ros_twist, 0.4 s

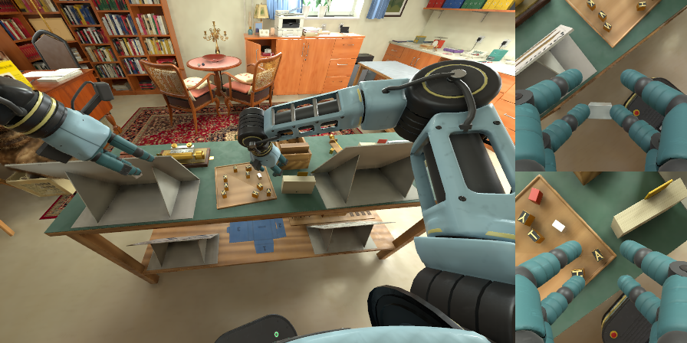R 520 -195 176, 31 -35 -88, -75 -66 0, 32, tips 19 -24 131, 19 24 131, -19 24 131, -19 -24 131. L 472 138 330, 30 -36 -88, -77 -63 0, 32, tips 19 24 131, 19 -24 131, -19 -19 131, -19 16 130. Base. Head -18 45. Camera 131 -24 569, 68 -22 -70, -30 -95 0

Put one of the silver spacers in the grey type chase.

right_twist: {linear: {x: 0.028, y: -0.036, z: -0.172}, angular: {x: -0.01, y: 0.00, z: -1.34}}
right_gripper: {position: 0.032}
right_thumb: {thumb_x: 0.000, thumb_y: 0.000, thumb_z: 0.000}
right_index: {index_x: 0.000, index_y: 0.000, index_z: 0.000}
right_middle: {middle_x: 0.000, middle_y: 0.000, middle_z: 0.000}
right_ring: {ring_x: 0.000, ring_y: 0.000, ring_z: 0.000}
left_twist: {linear: {x: 0.000, y: 0.000, z: 0.000}, angular: {x: 0.00, y: 0.00, z: 0.00}}
left_gripper: {position: 0.032}
left_thumb: {thumb_x: 0.000, thumb_y: 0.000, thumb_z: 0.000}
left_index: {index_x: 0.000, index_y: 0.000, index_z: 0.000}
left_middle: {middle_x: 0.000, middle_y: 0.000, middle_z: 0.000}
left_ring: {ring_x: 0.000, ring_y: 0.000, ring_z: 0.000}
cmd_vel: {linear: {x: 0.000, y: 0.000}, angular: {z: 0.000}}
head: {pan: 0.00, tilt: 0.00}
